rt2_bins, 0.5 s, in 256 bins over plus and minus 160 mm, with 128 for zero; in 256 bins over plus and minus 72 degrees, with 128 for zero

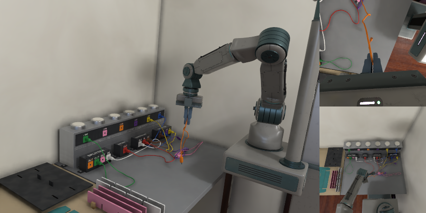R 359 195 256, 0 1 -100, -95 -31 -1, 3. Camera -154 1229 573, 53 -82 -22, -83 -55 8

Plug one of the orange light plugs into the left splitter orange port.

0 127 163 143 128 128 128 255
